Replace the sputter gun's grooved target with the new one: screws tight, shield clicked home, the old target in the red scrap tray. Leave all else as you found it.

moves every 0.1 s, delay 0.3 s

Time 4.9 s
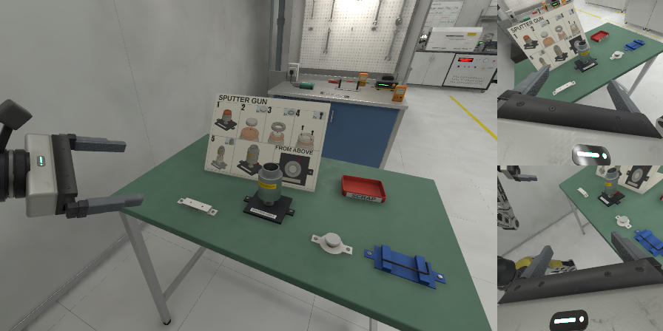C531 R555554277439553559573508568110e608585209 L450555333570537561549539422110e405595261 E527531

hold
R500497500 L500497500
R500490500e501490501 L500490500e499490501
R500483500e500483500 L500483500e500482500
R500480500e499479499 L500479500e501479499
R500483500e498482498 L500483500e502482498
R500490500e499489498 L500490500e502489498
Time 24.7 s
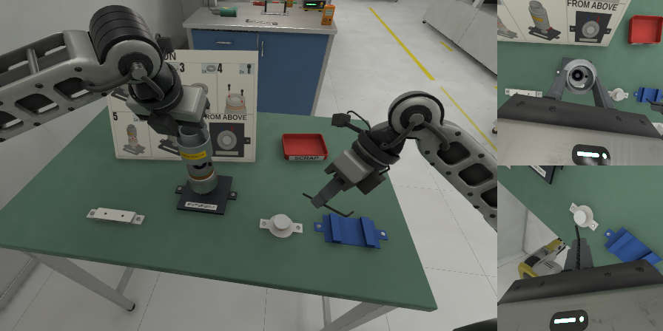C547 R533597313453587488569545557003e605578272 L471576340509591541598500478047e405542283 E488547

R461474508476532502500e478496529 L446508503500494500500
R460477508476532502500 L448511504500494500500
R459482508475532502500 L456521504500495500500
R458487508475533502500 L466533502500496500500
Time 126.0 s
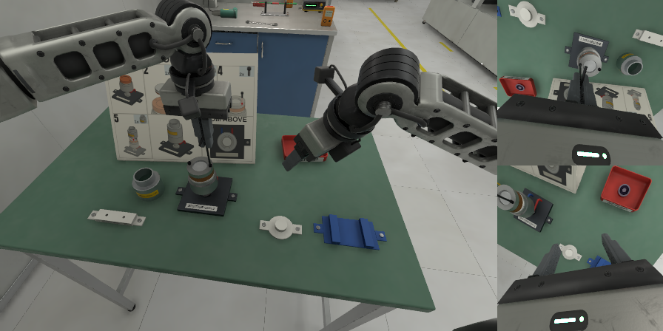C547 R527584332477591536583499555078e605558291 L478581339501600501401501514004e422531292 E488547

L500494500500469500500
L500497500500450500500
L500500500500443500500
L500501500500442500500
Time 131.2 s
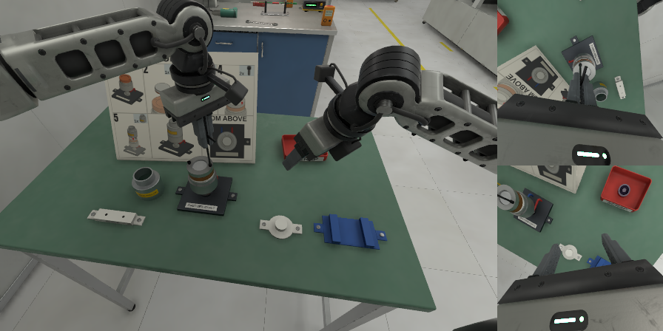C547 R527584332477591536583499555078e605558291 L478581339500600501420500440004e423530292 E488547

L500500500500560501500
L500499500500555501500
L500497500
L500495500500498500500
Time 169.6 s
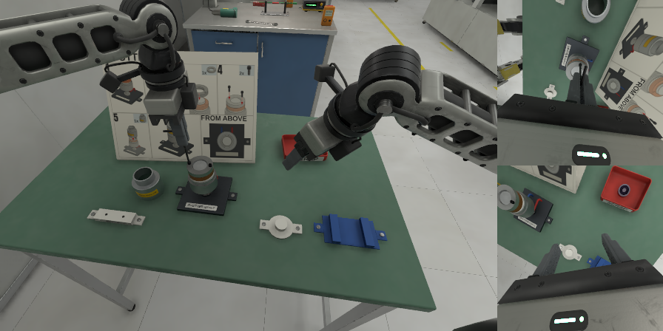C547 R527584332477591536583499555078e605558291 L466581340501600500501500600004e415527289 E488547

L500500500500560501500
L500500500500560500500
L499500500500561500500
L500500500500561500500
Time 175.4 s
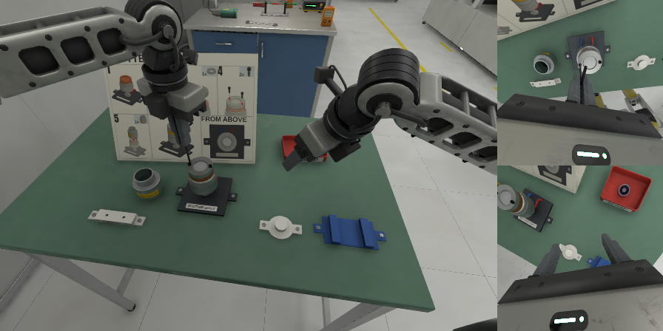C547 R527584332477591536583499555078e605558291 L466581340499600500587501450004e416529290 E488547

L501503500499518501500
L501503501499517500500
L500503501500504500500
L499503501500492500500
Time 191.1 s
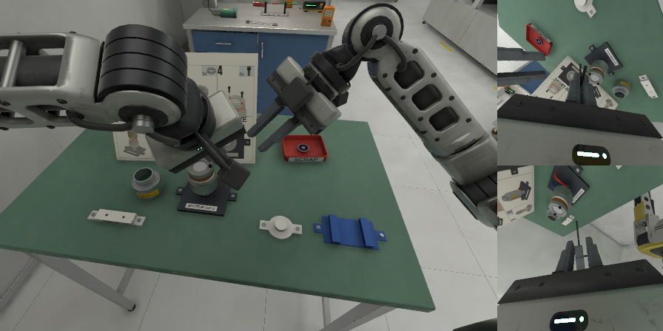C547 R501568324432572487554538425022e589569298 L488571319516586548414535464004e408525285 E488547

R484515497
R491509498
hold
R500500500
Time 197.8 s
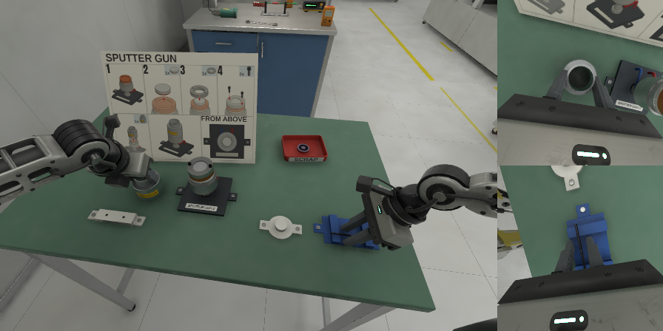C547 R555624309458591506513500599024e625542262 L434614343503591542600500493047e388555263 E488547

R515454498 L513440499e500475510
R514451498 L518439499e504473514
R511455498 L530451498500502500500
R508464498 L547470496500506500500
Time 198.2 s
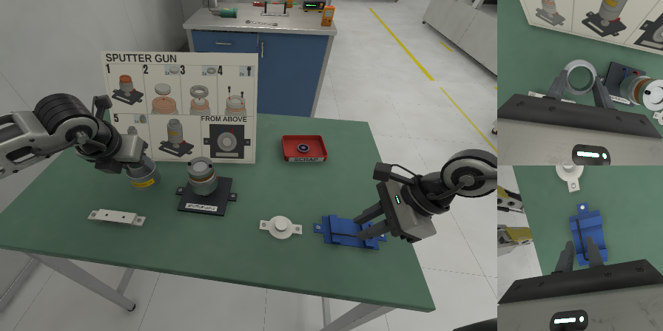C547 R560613308458591506513500599024e624520265 L436599343503591542600500493047e387549264 E488547

R505478499 L559487496500508500500
R503491500 L563496496500508500500
L553504496500507500500
L534511497501505500500
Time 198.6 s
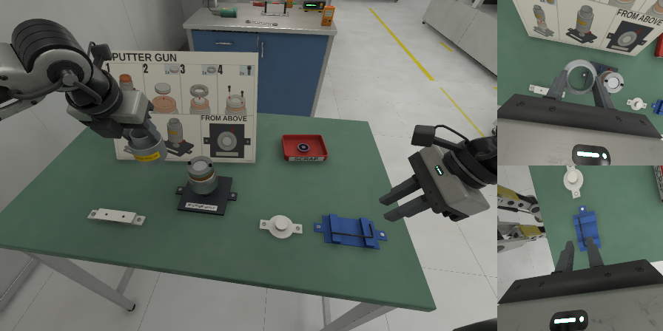C547 R565593308458591506514499599024e620500256 L449578342505591542599500489047e392540273 E488547

L517512498
L506507498500501499500
hold
hold
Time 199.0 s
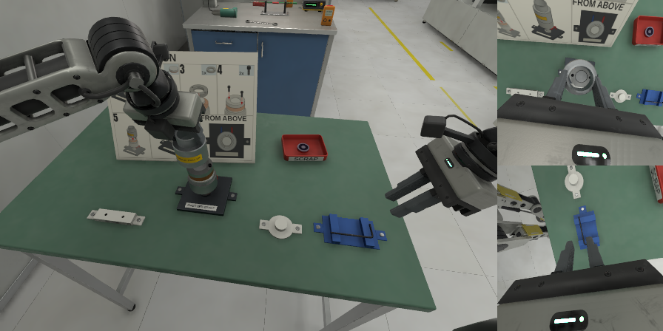C547 R565591308458591506514500599024e620499254 L469578340508591541598500480047e403541282 E488547

hold
L500503501
L500507501
L500510500
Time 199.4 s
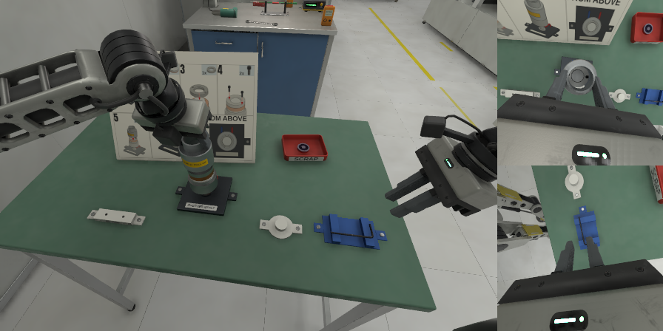C547 R565591308458591506513500599024e620499255 L472581339510591541598499478047e404542282 E488547

L500512500
L500514500
L500514500
L500514500
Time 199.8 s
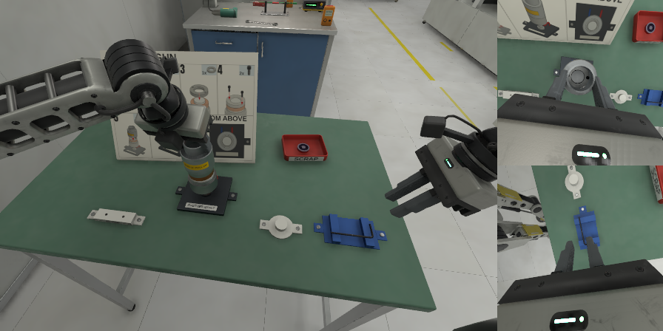C547 R565591308458591506513500599024e620499255 L472584340510591541598499478047e404543282 E488547

L500514500
L500512500
L500511500
L500510500
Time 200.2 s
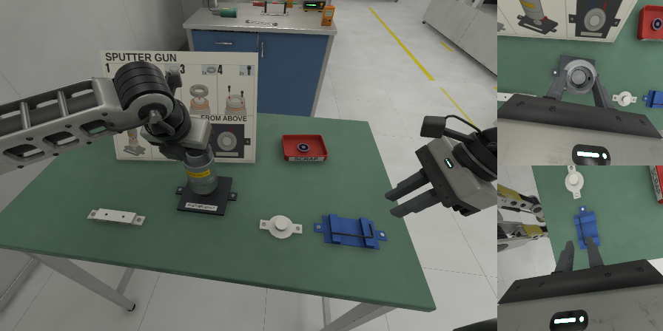C547 R565591308458591506513500599024e620499255 L472591340510591541598500478047e404547281 E488547

L500511500
L500514500
L500516500
L500512500
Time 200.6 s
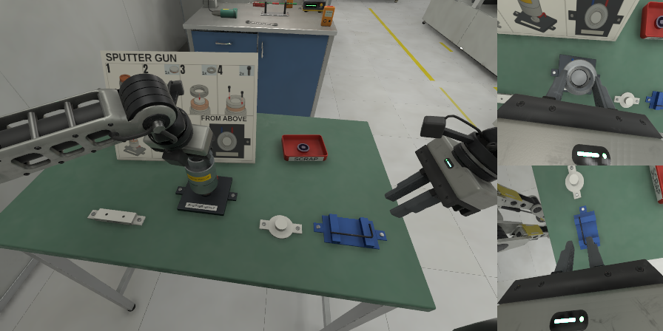C547 R565591308458591506513500599024e620499255 L472593340510590542598500478047e404549281 E488547

L500508500
L500504500
L500499500
L500498500
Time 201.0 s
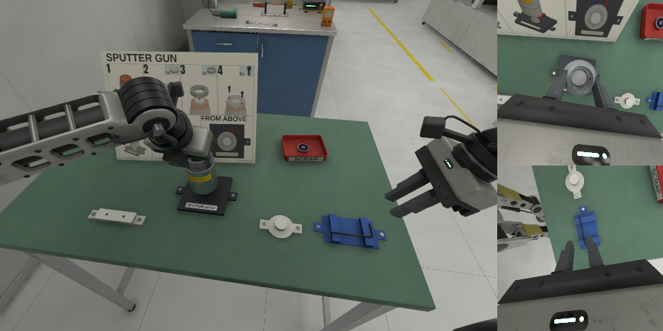C547 R565591308458591506513500599024e620500255 L472594340510590543598500478047e404549281 E488547

L500497501
hold
hold
L500500500500500500500
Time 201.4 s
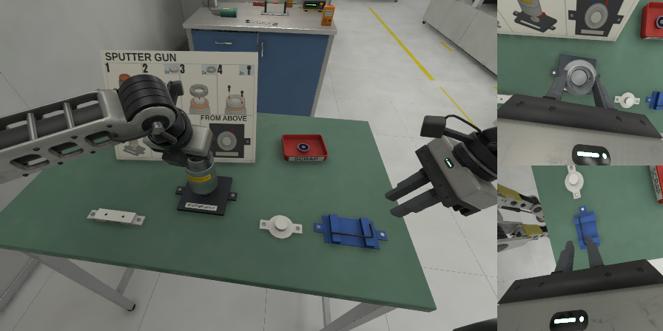C547 R565591308458591506513500599024e620499255 L472593340510590542598500478047e404549281 E488547

hold
hold
hold
L500500500500500500521
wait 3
L500499500
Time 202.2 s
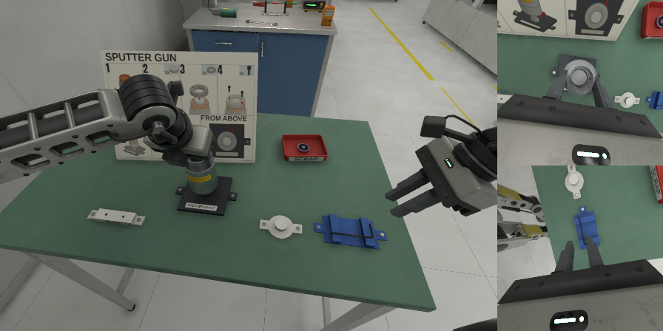C547 R565591308458591506513500599024e620499255 L472594340510590542598500478047e404549281 E488547

L499488495
L498473489
L496459485
L496451483
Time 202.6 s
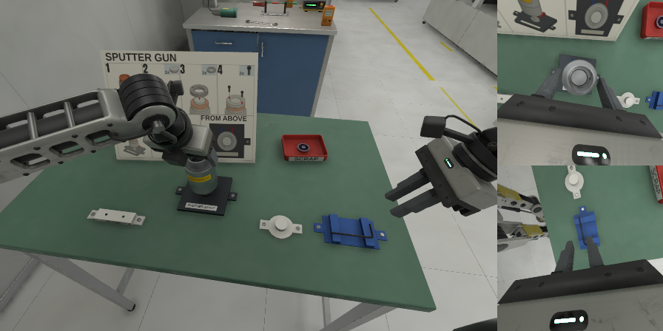C547 R565591308458591506513500599024e620499255 L472593339510590542598500478068e404549281 E488547

L497455485
L497464488
L498479493
hold
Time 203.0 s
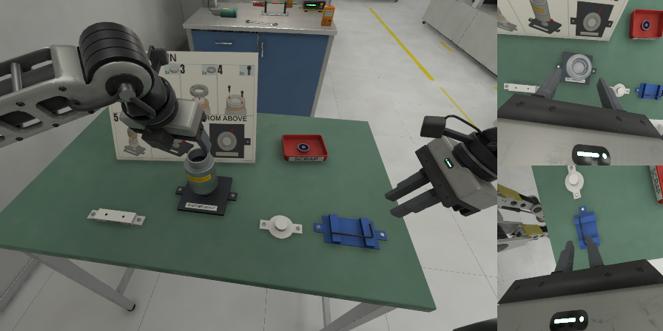C547 R565591308458591506513500599024e620499255 L471575333510590542598500478068e401541280 E488547

L500499500
hold
hold
hold
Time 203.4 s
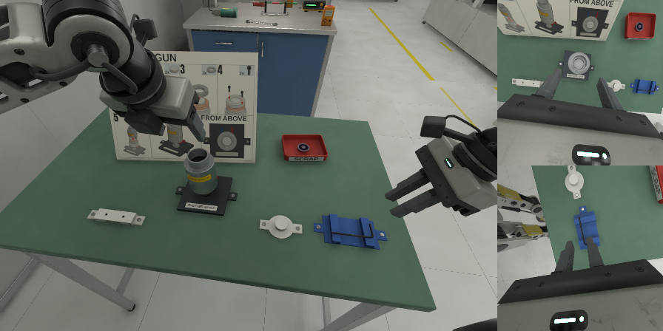C547 R565591308458591506513500599024e620499255 L470567330510590542598500478068e400537280 E488547

hold
hold
hold
hold
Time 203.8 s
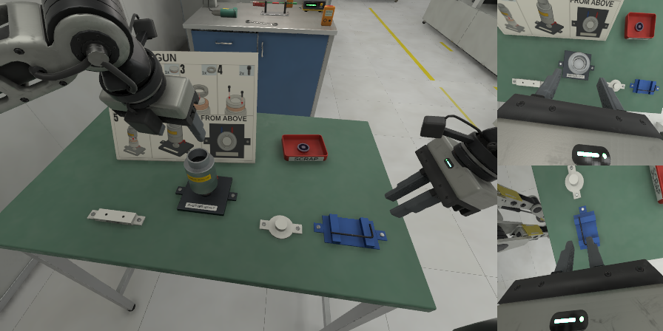C547 R565591308458591506513500599024e620499255 L470567330510590542598500478068e400537280 E488547

hold
hold
hold
hold
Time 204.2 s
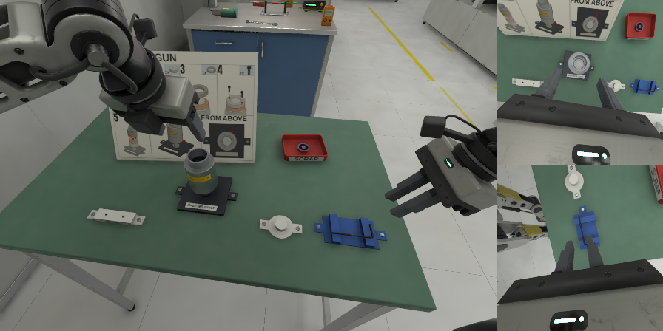C547 R565591308458591506513500599024e620499255 L470567330510590542598500478068e400537280 E488547

done
